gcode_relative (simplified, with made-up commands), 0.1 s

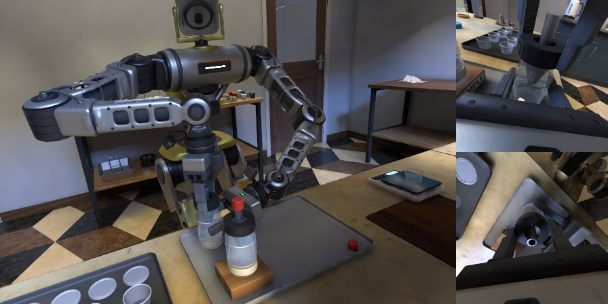R 372 -213 120, 0 0 -100, -68 73 0, 57. L 372 -218 59, -7 -98 -17, -100 7 0, 57. Base. Camera 890 -473 429, -80 51 -33, 56 83 -8

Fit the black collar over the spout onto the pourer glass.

T1 G91 G1 X0.0 Y-0.1 Z-2.0 A0.0 B0.0 C0.0 S50.9
T2 G91 G1 X0.0 Y0.0 Z0.0 A0.0 B0.0 C0.0 S47.5
